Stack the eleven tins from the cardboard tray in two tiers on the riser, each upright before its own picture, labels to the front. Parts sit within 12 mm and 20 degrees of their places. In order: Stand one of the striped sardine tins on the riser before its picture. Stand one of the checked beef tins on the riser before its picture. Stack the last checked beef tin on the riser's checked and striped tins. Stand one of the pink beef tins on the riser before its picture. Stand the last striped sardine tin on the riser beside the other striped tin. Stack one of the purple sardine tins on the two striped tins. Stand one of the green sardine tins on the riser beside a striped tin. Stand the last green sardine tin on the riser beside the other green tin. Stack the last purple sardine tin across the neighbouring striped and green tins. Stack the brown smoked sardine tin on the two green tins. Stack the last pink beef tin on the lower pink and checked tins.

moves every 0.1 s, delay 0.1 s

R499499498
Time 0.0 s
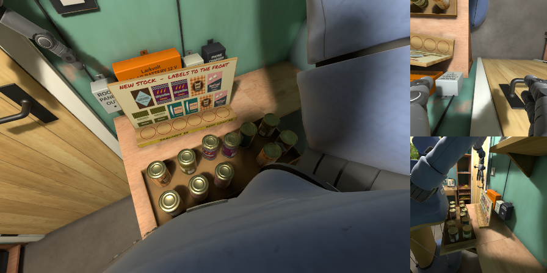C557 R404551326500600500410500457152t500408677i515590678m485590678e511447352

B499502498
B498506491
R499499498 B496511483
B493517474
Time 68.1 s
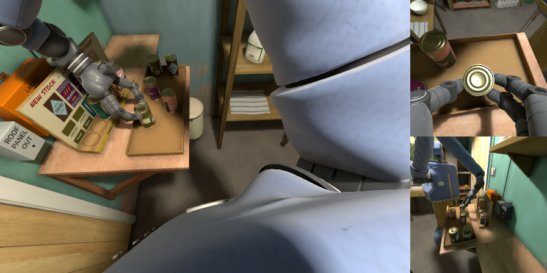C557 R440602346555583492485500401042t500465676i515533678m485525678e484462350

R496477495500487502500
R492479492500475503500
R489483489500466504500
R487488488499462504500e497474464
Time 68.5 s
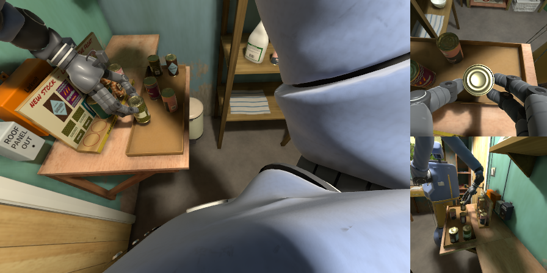C557 R438593344553585506512500401042t500465676i515533678m485525678e483452340

R487491489499461504500e500476466
R485492489499460503500e504478470
R484492489499460502500e505481473
R483493489499461501500e508485482
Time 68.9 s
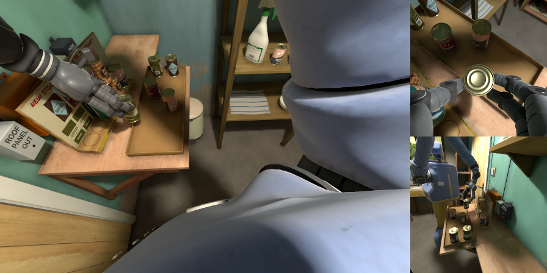C557 R431590341536587532567500426042t500465676i515533678m485525678e483441325

R482493489500460501500e512493501
R481493489500460500500e514495505
R480494489501460500500e513492498
R479494488502460500500e514490496
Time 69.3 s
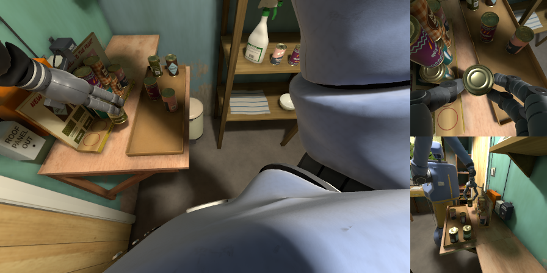C557 R422587337511588547598499478042t500465676i515533678m485525678e488436321

R478495488502461500500e515492501
R477498489503461500500e516496508
R477503492503464501500e514502516
R479508496502468501500e511507523
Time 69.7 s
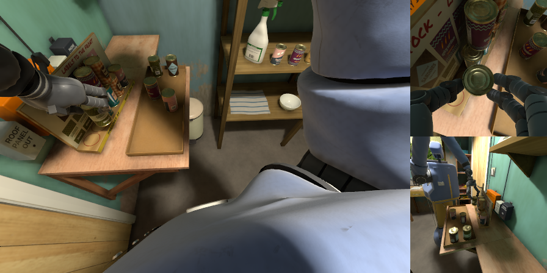C557 R411586332482585549593498538042t500465676i515533678m485525678e493433320

R484512500501479501500
R491513502500491501500
R496508501500497501500
hold
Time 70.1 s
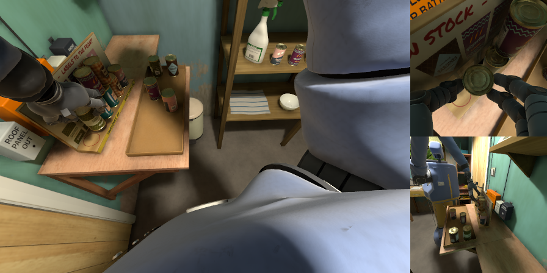C557 R405592332469585544580498560042t500465676i515533678m485525678e495436327

hold
R500499499
hold
hold
